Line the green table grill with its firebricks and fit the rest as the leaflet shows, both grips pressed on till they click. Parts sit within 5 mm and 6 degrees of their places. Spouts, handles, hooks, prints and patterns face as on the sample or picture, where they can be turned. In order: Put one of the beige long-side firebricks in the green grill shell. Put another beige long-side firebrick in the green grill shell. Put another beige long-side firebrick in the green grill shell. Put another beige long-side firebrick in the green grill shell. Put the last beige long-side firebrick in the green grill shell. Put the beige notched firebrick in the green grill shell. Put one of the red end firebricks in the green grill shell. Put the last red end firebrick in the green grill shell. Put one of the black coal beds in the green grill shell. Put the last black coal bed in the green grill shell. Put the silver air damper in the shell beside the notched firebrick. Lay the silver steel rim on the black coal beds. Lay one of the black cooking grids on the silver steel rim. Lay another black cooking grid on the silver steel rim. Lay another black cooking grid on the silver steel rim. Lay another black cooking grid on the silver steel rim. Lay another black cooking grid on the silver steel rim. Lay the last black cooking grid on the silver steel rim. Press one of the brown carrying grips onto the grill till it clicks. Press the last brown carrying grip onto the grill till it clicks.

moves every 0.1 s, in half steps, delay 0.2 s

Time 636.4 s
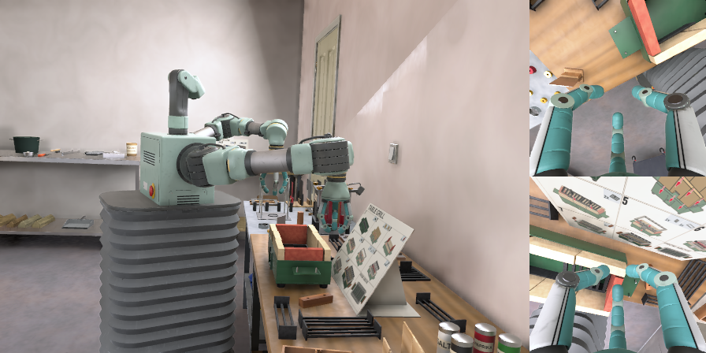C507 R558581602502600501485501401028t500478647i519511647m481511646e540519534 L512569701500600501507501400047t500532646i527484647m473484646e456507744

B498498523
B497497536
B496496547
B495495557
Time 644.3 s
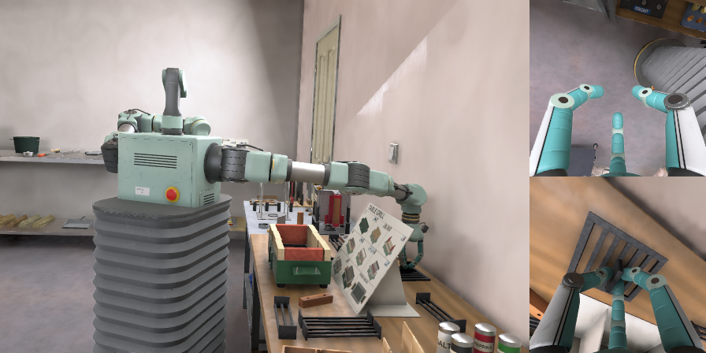C507 R629619638500600500512500401009t500484647i510506647m492506647e571541602 L433569725499600500572501431047t500532646i527484647m473484646e363508719

Rt500523487i473484479m525484477
Rt500525485i472484477m527483476
R496492498m527483476
R496482498
R496470498
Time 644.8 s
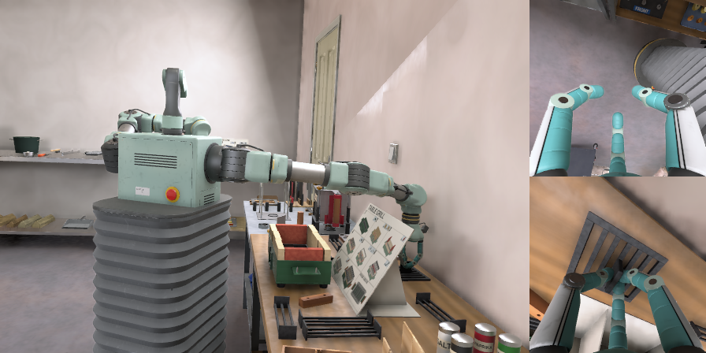C507 R630619638500600500512500401002t500486646i506504645m495504645e571541602 L433569726499600500572501431047t500532646i527484647m473484646e363508719

R496458498
R496456498
R494462498
hold
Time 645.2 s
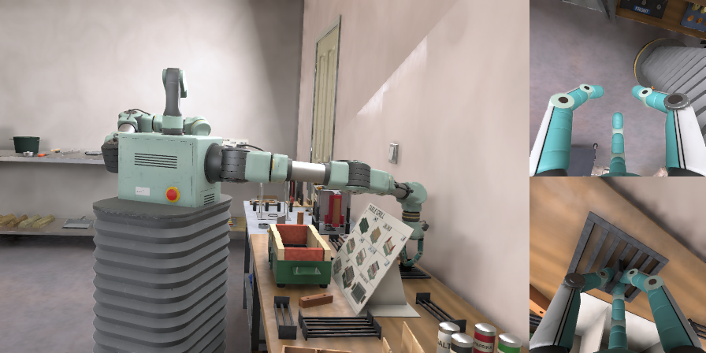C507 R630616638500600500512500401002t500486646i506504645m495504645e571540601 L433569726499600500573501431047t500532646i527484647m473484646e363508719

hold
hold
hold
R496470498
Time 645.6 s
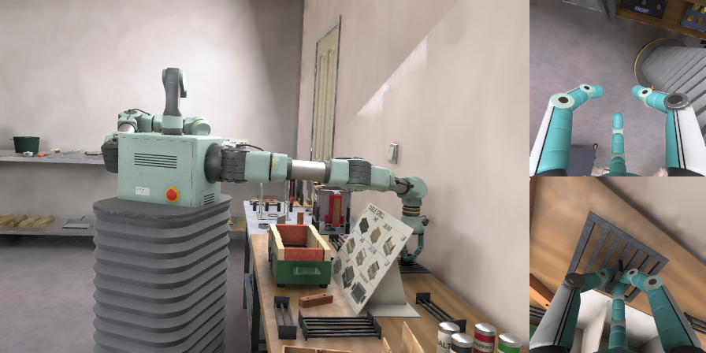C507 R630613638500600500512500401002t500486646i506504645m495504645e571538600 L433569725499600500573501431047t500532646i527484647m473484646e363508719

R496442498
R496402498
R496370498
R494346498
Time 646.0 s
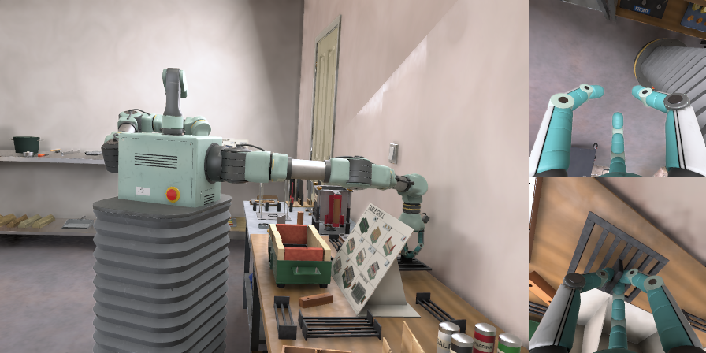C507 R630609638500600500512500401002t500486646i506504645m495504645e571537599 L433569726499600500572501431047t500532646i527484647m473484646e363508719

R494332498
R494326498
R492326502
R483330515
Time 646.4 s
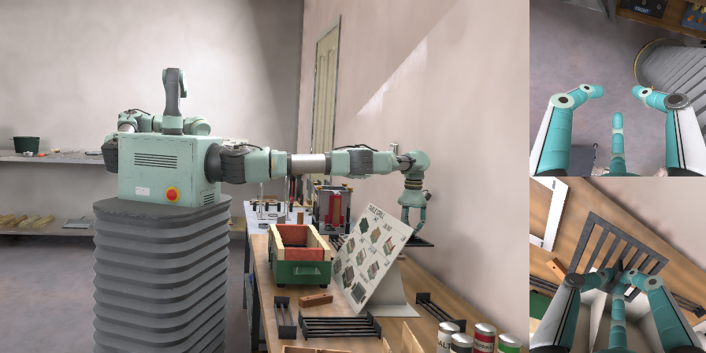C507 R630586638500600500512500401002t500486646i506504645m495504645e571528597 L433569725499600500573501431047t500532646i527484647m473484646e362508719

R470340538
R449362569
R431388596500502500500e475432567
R413410612
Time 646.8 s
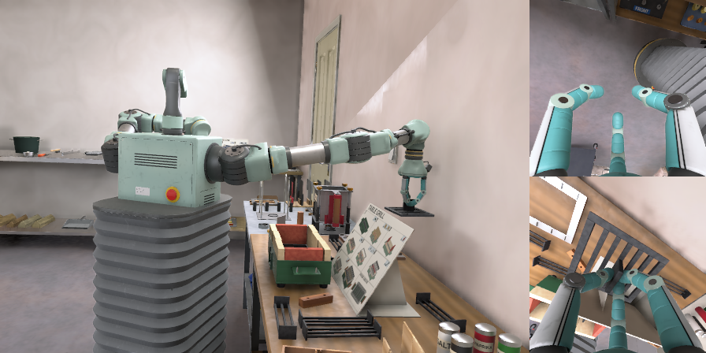C507 R628562641500600500512500401002t500486646i506504645m495504645e569516601 L433569725499600500572501431047t500532646i527484647m473484646e363508719

R400426617500504502500
R383438604
R366448583500504502500
R348458554
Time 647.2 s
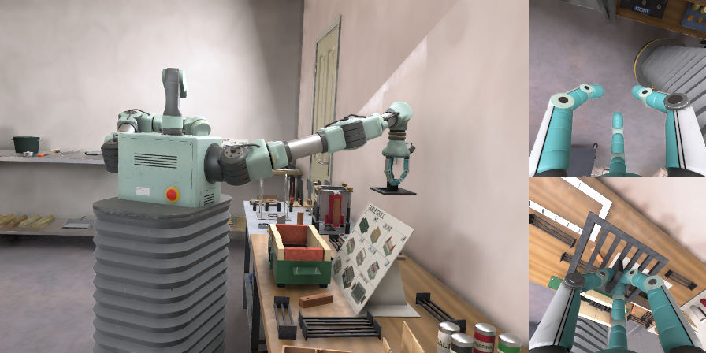C507 R616548658500600500511500401002t500486646i506504645m495504645e566507609 L433569726499600500573501431047t500532646i527484647m473484646e363508719

R337464526502504500500
R332474502
R329480484
R330488470502502502500
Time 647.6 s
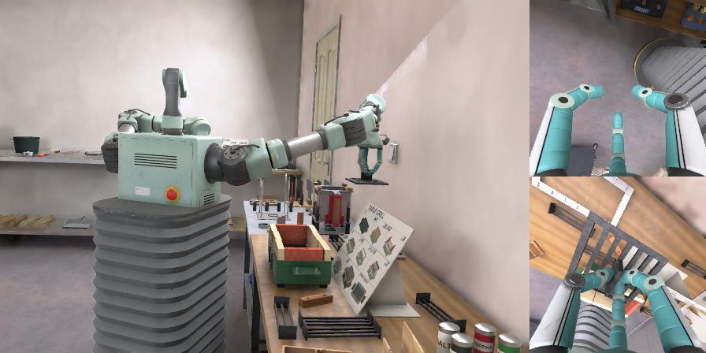C507 R593542667500600500509500400002t500486646i506504645m495504645e565504606 L433569726499600500573501431047t500532646i527484647m473484646e363507719

R330490462
R332494456500502502500
R333494452500502502500
R335500450
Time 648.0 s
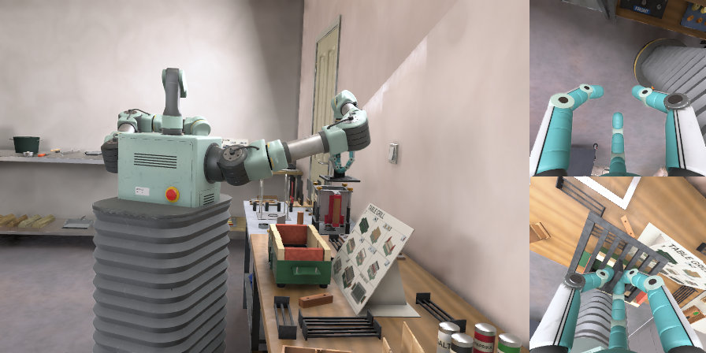C507 R567541664500600501508501400002t500486646i506504645m495504645e567506598 L433569725499600500572501431047t500532646i527484647m473484646e363507719

R339510452500502502500
R362546459500502502500
R390586467
R431626479
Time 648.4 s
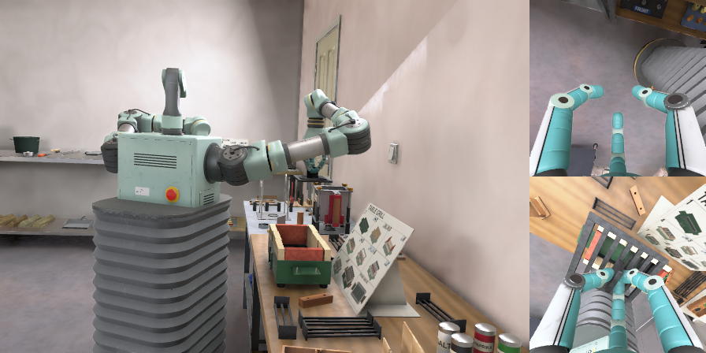C507 R543542657500600501507501400002t500486646i506504645m495504645e568508596 L433569725499600500572501431047t500532646i527484647m473484646e363508719

R463648488
R484656493
R492650494
R494626496
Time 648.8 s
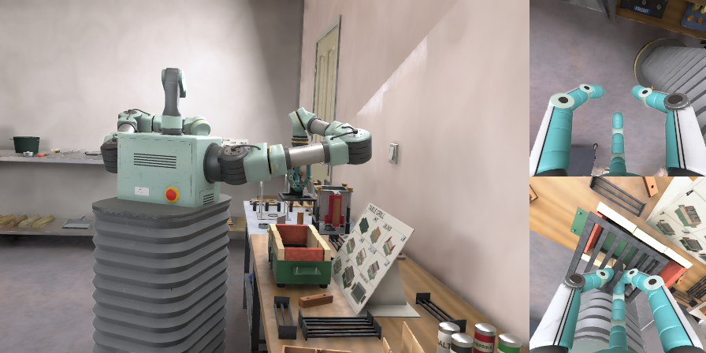C507 R532561654500600501507501400002t500486646i505504645m495504645e569516597 L433569726499600500572501431047t500532646i527484647m473484646e363508719

R494596496
R496556498
hold
R498506498
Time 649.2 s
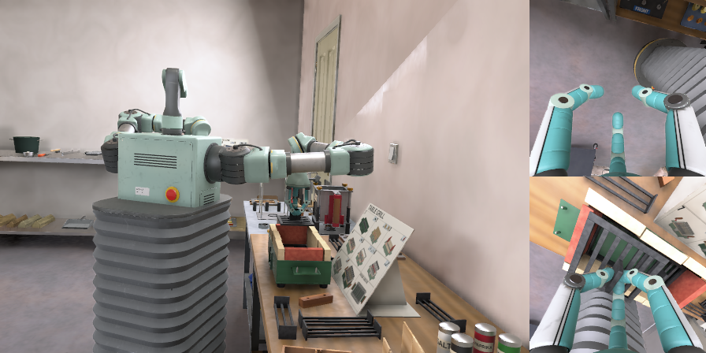C507 R531581654500600501507501400002t500486646i506504645m495504645e571526595 L433569725499600500573501431047t500532646i527484647m473484646e363508719

hold
hold
hold
hold
R498504498502502500500
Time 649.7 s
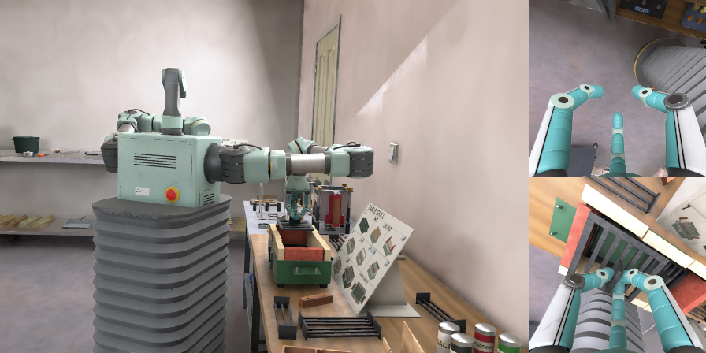C507 R532583654499600501507501400002t500486646i506504645m495504645e571527595 L433569725499600500573501431047t500532646i527484647m473484646e363507719

R498514496
R498524496
R498526496
R498520498
hold
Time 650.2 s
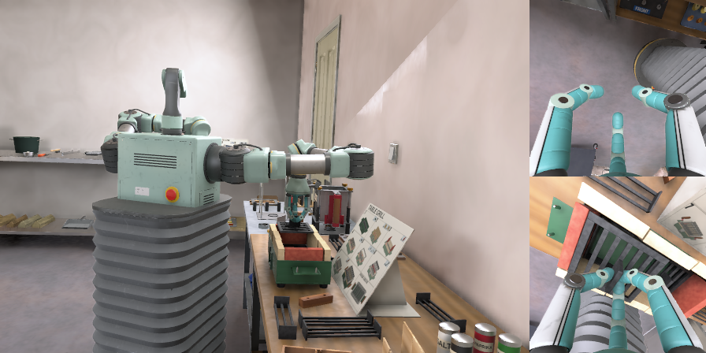C507 R532586653499600502506502400002t500486646i506504645m495504645e571528594 L433569725499600500573501431047t500532646i527484647m473484646e363508719

hold
hold
hold
R496512498
R498530498
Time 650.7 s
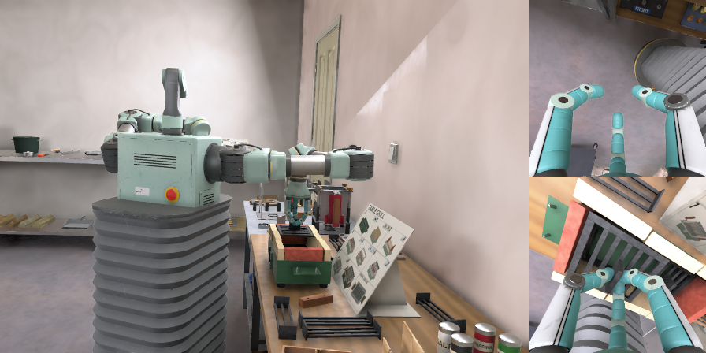C507 R532589653499600502506502400002t500486646i506504645m495504645e571529594 L433569726499600500572501431047t500532646i527484647m473484646e363508719

R498548498e500514506
R498556498e498514510
R498558498
R496554498
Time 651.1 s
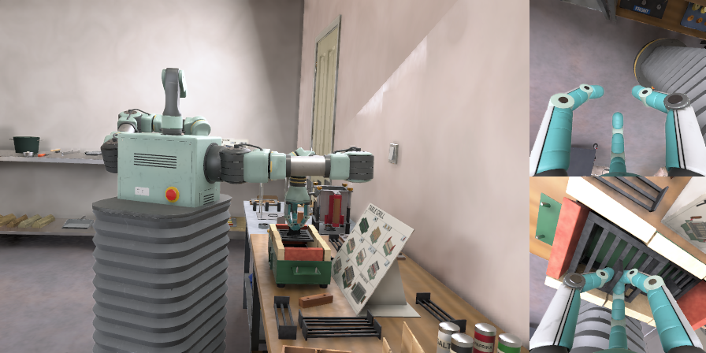C507 R532594653499600502506502400002t500486646i505504645m495504645e571531594 L433569725499600500573501431047t500532646i527484647m473484646e363507719

R496544498
R496534498
R498520498
hold
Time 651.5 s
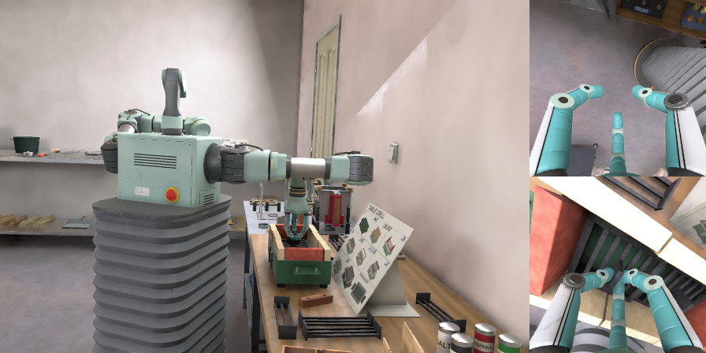C507 R532603653499600502506502400002t500486646i506504645m495504645e571533595 L433569726499600500572501431047t500532646i527484647m473484646e363508719

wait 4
R498498498t500513494i486491491m515491490
Rt500500501i499500500m501500500
Rt500498500i501501500m499501500
Rt500498499i502501499m498501499
Rt500497499i503501499m497501499
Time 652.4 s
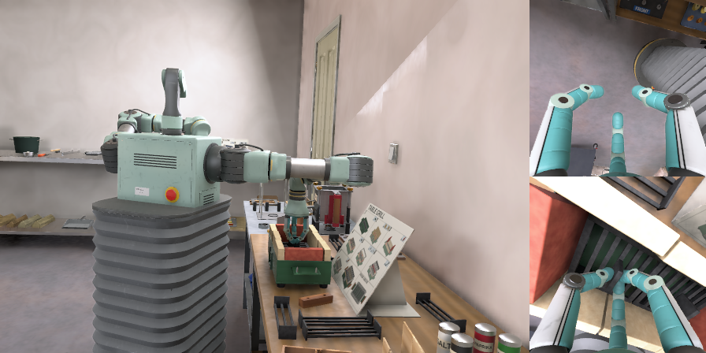C507 R532605653499600502506502400004t500485647i506505645m495505646e571534595 L433569725499600500573501431047t500532646i527484647m473484646e363508719

Rt500493500i509504500m490505500
Rt500492500i510505501m489505501
Rt500496500
Rt500501500i505503501m494502501
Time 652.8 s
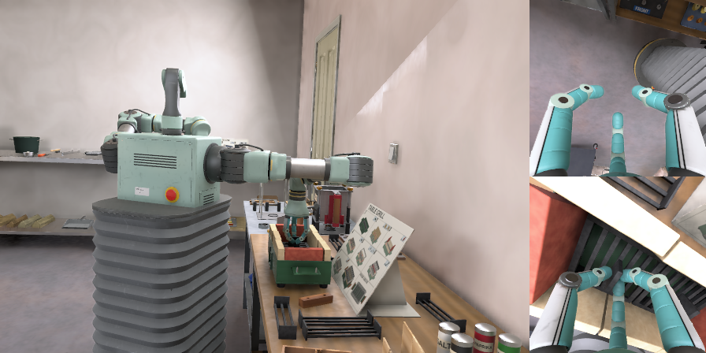C507 R532605653499600502506502400013t500480646i510507645m491507645e571534595 L433569726499600500572501431047t500532646i527484647m473484646e363508719

Rt500502500i503501501
hold
hold
hold
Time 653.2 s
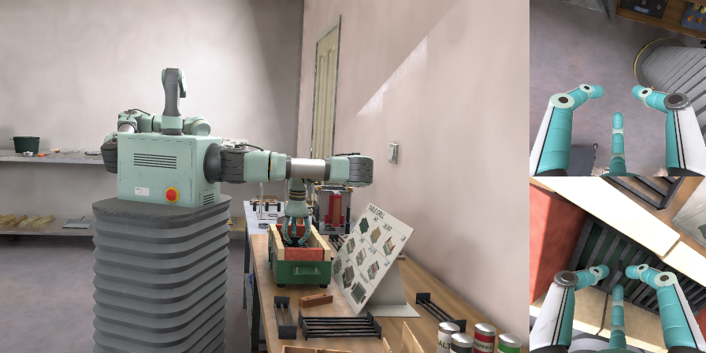C507 R532605653499600502506502400028t500478646i519511646m481511647e571534595 L433569725499600500572501431047t500532646i527484647m473484646e363508719

hold
R498498498
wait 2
R498476498
R498450500
R498418508500506500500
R497396520500514500500
R492392550500534500500
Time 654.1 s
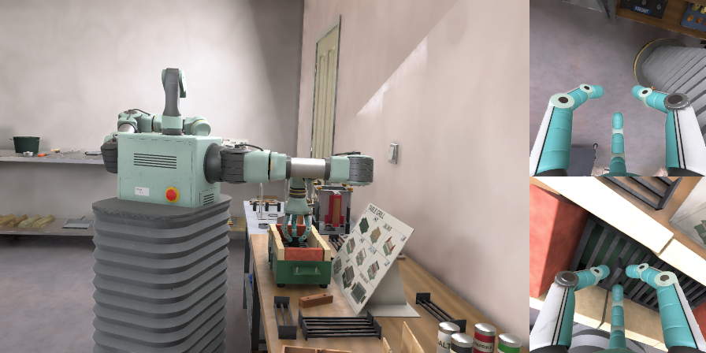C507 R532602653499600502506502400029t500478646i519511646m481511647e571534595 L433569726499600500572501431047t500532646i527484647m473484646e363508719

R488402581500556500500
R485430605498572500500
R484458619498582500500e480472625
R484482621498584500500e476488623
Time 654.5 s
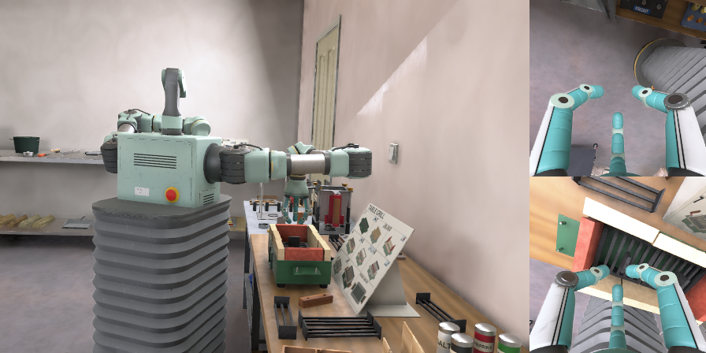C507 R531586661500600502487502401029t500478646i519511646m481511647e571528600 L433569725499600500573501431047t500532646i527484647m473484646e363508719

R484494623500586500500e472496618
R484500621500586500500
R484504621502586500500
R484504621500586500500
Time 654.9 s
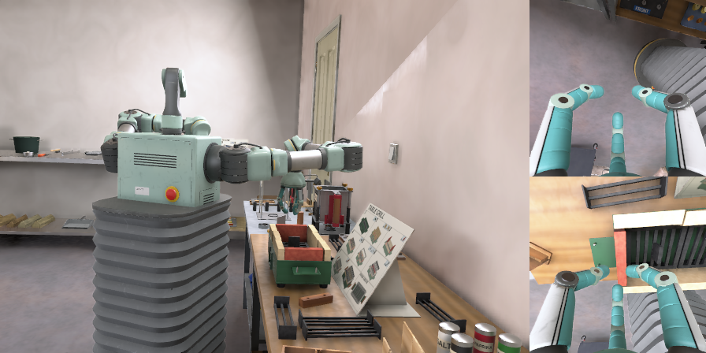C507 R529583680500600501445501416029t500478646i519511646m481511647e568525618 L433569726499600500573501431047t500532646i527484647m473484646e363507719

R484504623500586500500
R484504623500586500500
R484504623500586500500
R484504621502586500500
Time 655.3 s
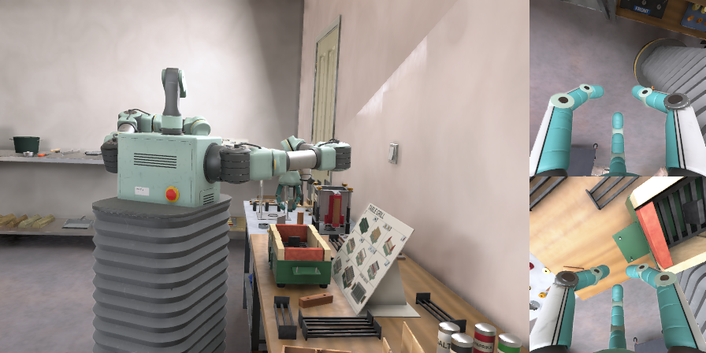C507 R527584700500600500414500450029t500478646i519511646m481511647e562527635 L433569726499600500573501431047t500532646i527484647m473484646e363507719

R486504621502586500500
R486504621500586500500
R486506621500586500500
R486504619500584500500
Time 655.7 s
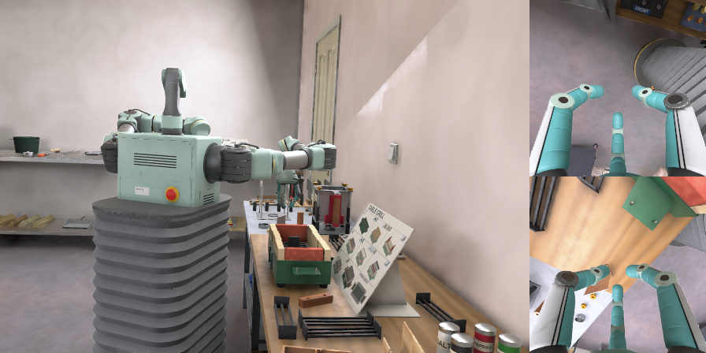C507 R525585719500600500400500494029t500478646i519511646m481511647e552529651 L433569726499600500573501431047t500532646i527484647m473484646e363507719

R486504613502580498500
R489502595502568498500
R492502573502554498500
R496500542502534500500
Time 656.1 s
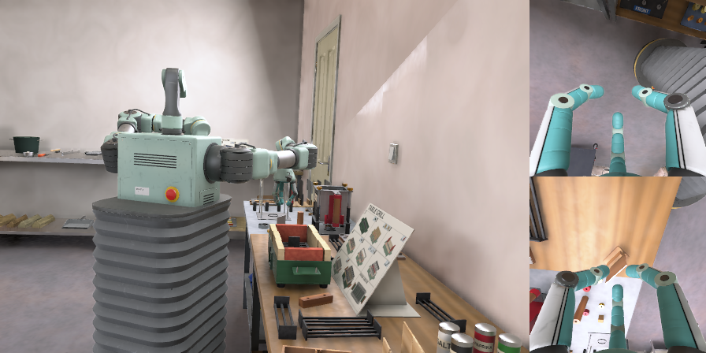C507 R523586738500600499407500537029t500478646i519511646m481511647e537530666 L433569726499600500573501431047t500532646i527484647m473484646e363507719

hold
hold
hold
hold
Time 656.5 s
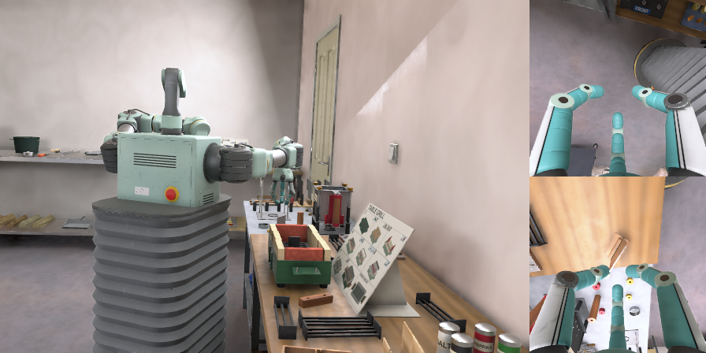C507 R522587745500600499416500554029t500478646i519511646m481511647e525530674 L432569726500600500572500431047t500532646i527484647m473484646e363507719

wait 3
R498498494
R500498492
hold
hold
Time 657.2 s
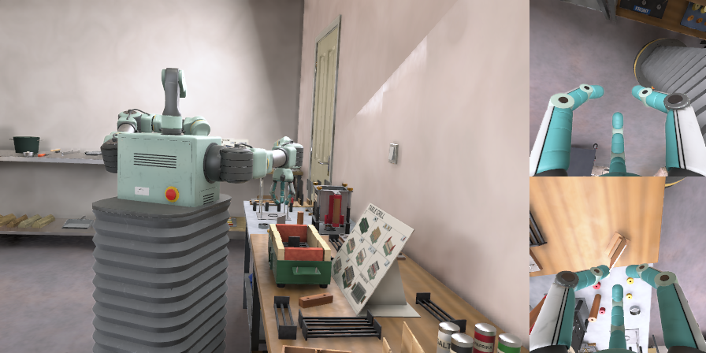C507 R522587746500600500416500555029t500478646i519511646m481511647e525530675 L433569726500600500573500431047t500532646i527484647m473484646e363507719

hold
R498496494
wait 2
R500514494
R498534494
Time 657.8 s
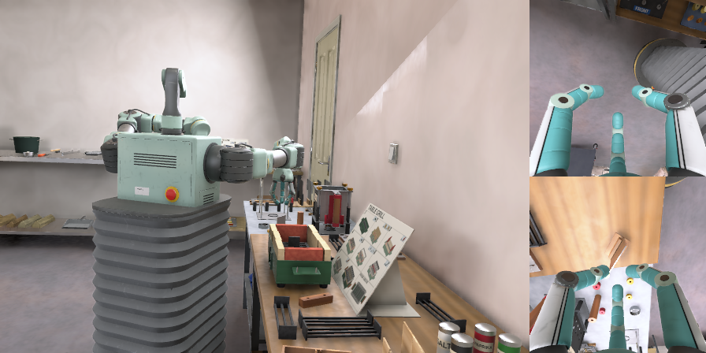C507 R522587745500600500416500554029t500478646i519511646m481511647e526530674 L433569726499600500573500431047t500532646i527484647m473484646e363507719

R498554492
R498564494
R500564494
R500560494
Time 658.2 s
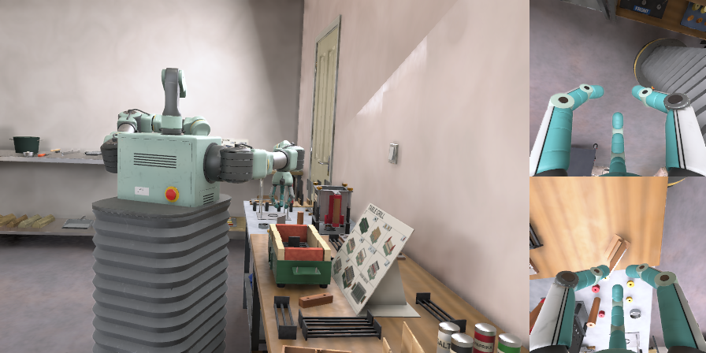C507 R522591745500600500416500555029t500478646i519511646m481511647e526533674 L433569726500600500572500431047t500532646i527484647m473484646e363507719

R498550494
R498538496
R498524496
R500512496
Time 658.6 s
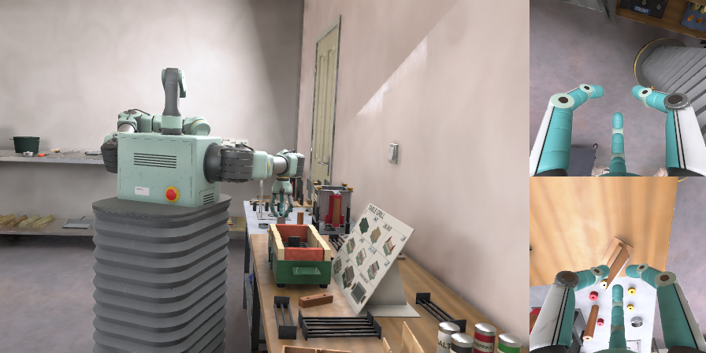C507 R522602745500600500416500555029t500478646i519511646m481511647e526539674 L433569726499600500573500431047t500532646i527484647m473484646e363507719

hold
Rt500503500i497498500m504498500
Rt500504500i496498500
Rt500504500i496498500m504498500
